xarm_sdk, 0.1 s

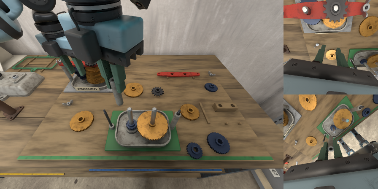R 388 56 237, -1 -1 -100, -50 -87 1, 16. L 539 234 162, -1 0 -100, -26 -96 0, 34. Base. Head 0 49. Camera 220 0 395, 66 0 -75, 0 -100 0
right.set_servo_cartesian([387.9, 55.6, 237.2, 179.4, 0.1, -29.7])
right.set_gripper_position(125)
left.set_servo_cartesian([539.3, 233.8, 161.6, -179.9, 0.5, -15.3])
left.set_gripper_position(260)
base.move(0.0, 0.0, 0.0)
head.move(-0.1, 48.7)

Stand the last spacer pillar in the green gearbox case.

right.set_servo_cartesian([386.8, 96.6, 228.1, 179.8, 0.0, -29.7])
right.set_gripper_position(0)
left.set_servo_cartesian([539.1, 233.3, 162.1, -179.8, 0.5, -15.4])
